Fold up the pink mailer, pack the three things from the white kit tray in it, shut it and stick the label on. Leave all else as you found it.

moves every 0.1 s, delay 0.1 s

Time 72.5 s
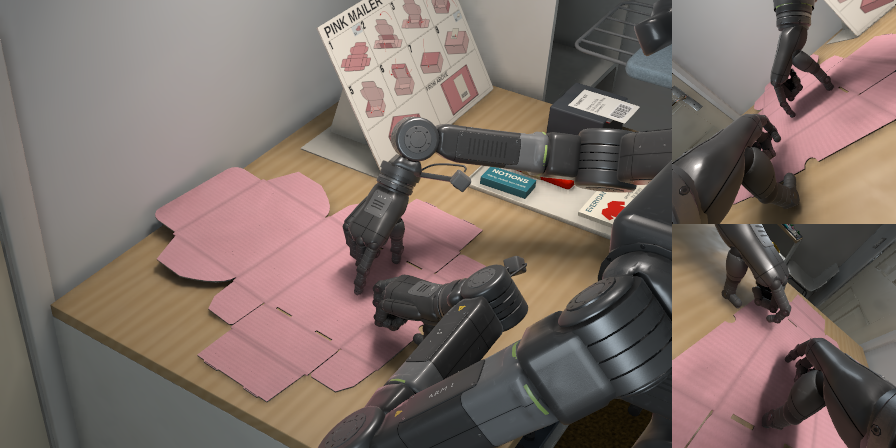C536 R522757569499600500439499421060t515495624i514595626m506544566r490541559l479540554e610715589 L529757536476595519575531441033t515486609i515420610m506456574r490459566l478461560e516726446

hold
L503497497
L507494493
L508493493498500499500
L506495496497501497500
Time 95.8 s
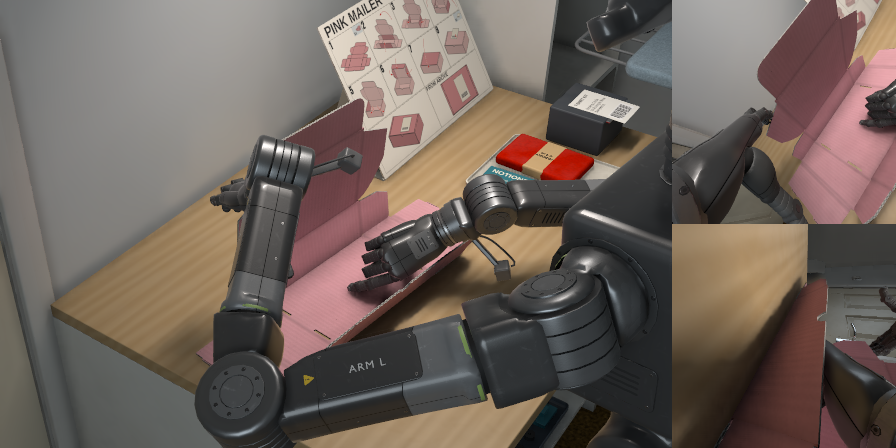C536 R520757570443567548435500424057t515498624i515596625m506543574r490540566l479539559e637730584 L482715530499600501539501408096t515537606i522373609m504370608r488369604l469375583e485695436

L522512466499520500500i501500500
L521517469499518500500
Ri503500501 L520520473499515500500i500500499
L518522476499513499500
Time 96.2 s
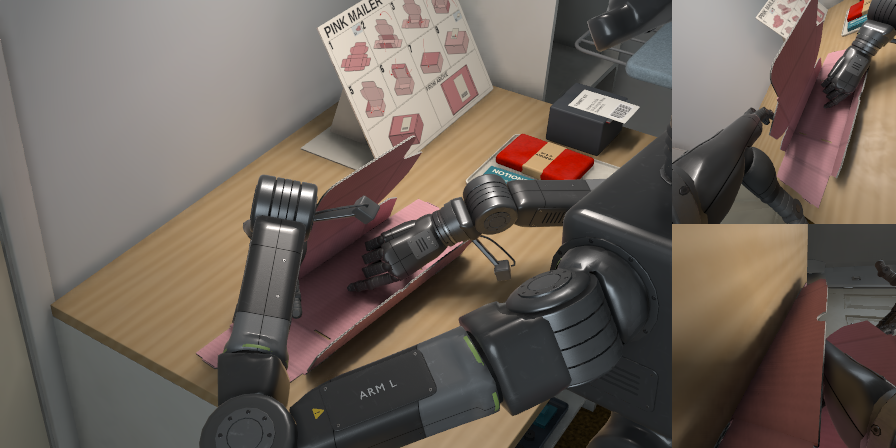C536 R521757570443567548435500424057t515498624i515595626m506543574r490540566l479539559e637730584 L491720517499600501515501401096t515537606i522371608m504370608r488369604l469375583e488694420

Ri503500500 L516521479499512499500i499500500
L510515487499508499500
L504505496
Rt519498499 L492489512500494500500
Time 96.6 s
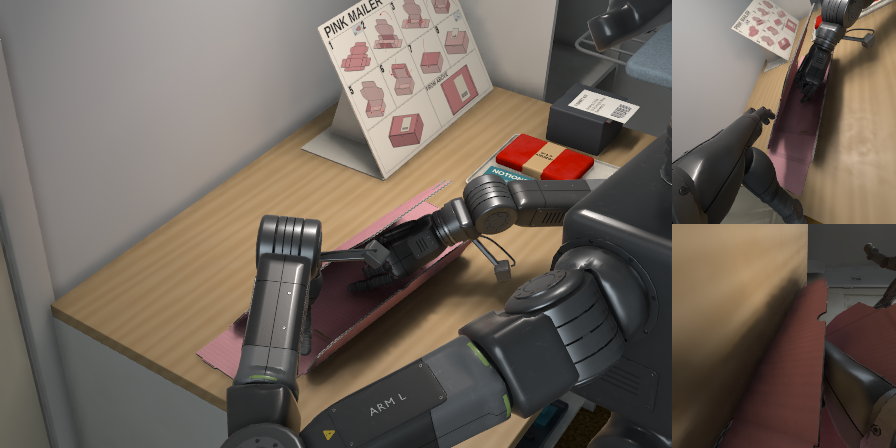C536 R521757570443566548435500424057t515498624i515596625m506543574r490540566l479539559e637730584 L496727510500600500501500400096t515537606i521370607m504370608r488369604l469375583e491693410

L482475527500487500500
L475471536500483500500
L474475540499481500500i500501501
L473484540499481500500
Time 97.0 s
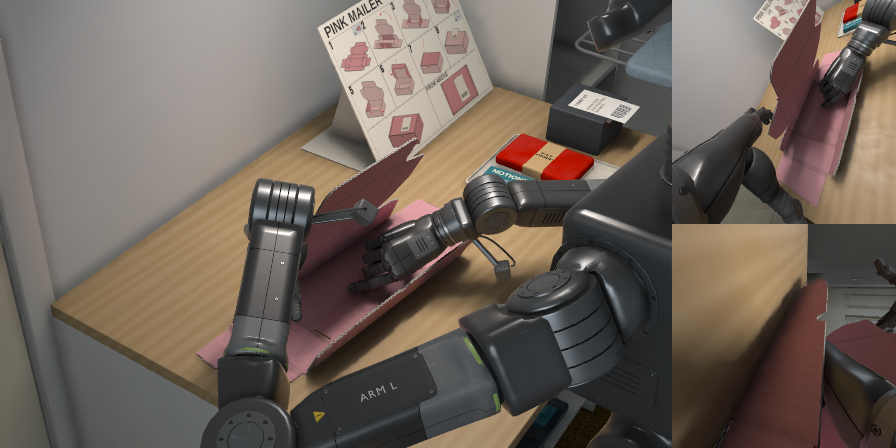C536 R521757570443567548435500424057t515498624i515596625m506543574r490540566l479539559e637730584 L489719519500600501518500402096t515537606i521371607m504370608r488369604l469375583e488694419

L472491542500480500500
Rt518498499 L470499541500481501500
Ri503500500 L467506540500481501500e498500540
L464514533500481501500i500500499
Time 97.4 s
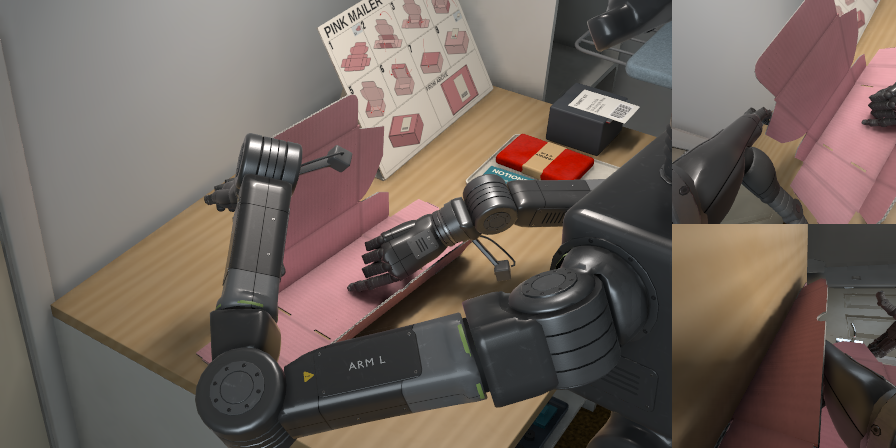C536 R521757570443567548435500424057t514498624i515596625m506543574r490540566l479539559e637730584 L477716535501600500543500410096t515537606i521371608m504370608r488369604l469375583e485695438

L461520524500482501500
L460523504500484501500
Ri503500501 L461523486500486501500i500499500
L472516482501491501500
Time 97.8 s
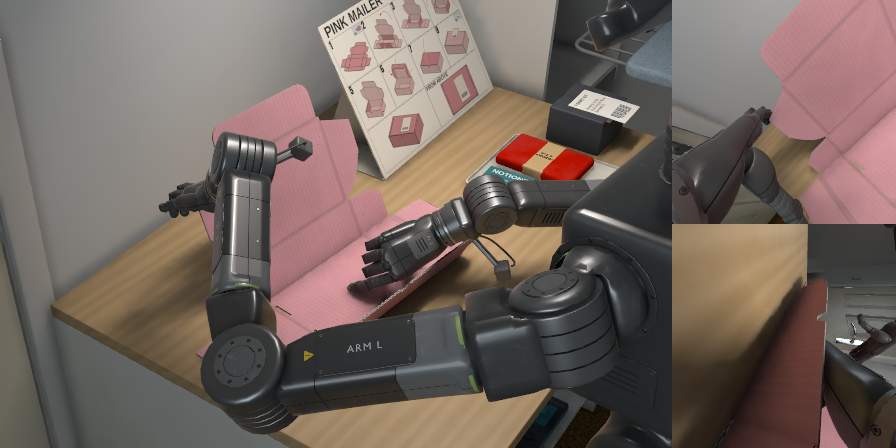C536 R521757570443567548435500424057t514498624i515596625m506543574r490540566l479539559e637730584 L462723541500600499563499423096t515537606i521371607m504370608r488369604l469375583e485696448

hold
Rt517498500 L498500499500499500500
hold
hold
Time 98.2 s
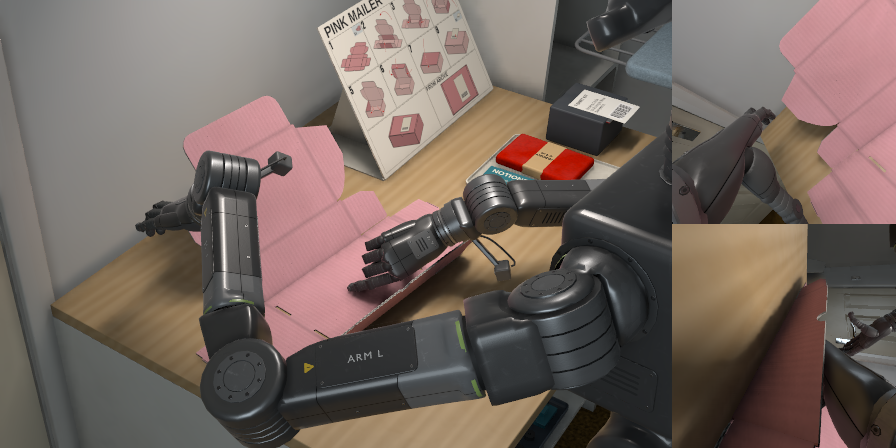C536 R521757570443567548435500424057t514498624i515596626m506543574r490540566l479539559e637730584 L457726537500600500568500426096t515537606i521370607m504370608r488369604l469375583e485697444

Lt500499500i500501501
Rt517498499 Lt500496505i498506506m500516506r500507504l501501501
Lt503488511i496514512m500551504r499538511l502517515
Lt500481514i495519513m501577480r501578491l505555521
Lt500481511i496519511m502564465r502578462l509579495
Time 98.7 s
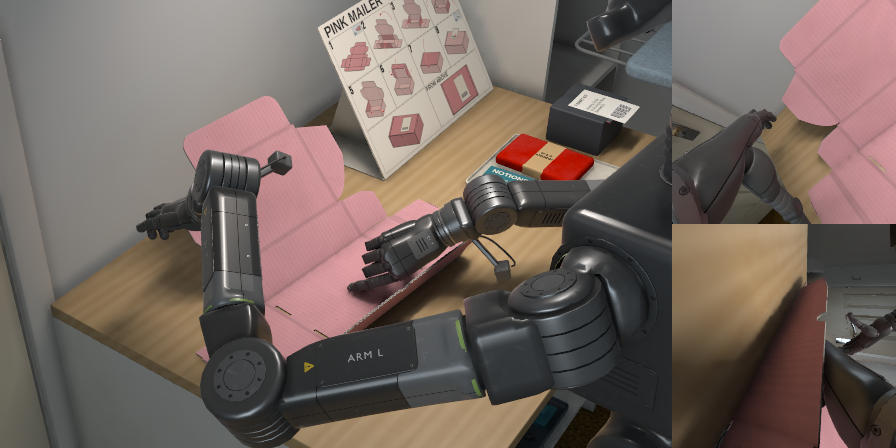C536 R521757570443567548435500424057t514498624i515596626m506543574r490540566l479539559e637730584 L457726537500600500568500426096t516532612i519375613m504391615r487382610l470379588e485697444

Rt516498500 Lm502534463r502548453l508565462
Lt499493503l505530459
Ri504501500 Ll501505479
Rt516498499
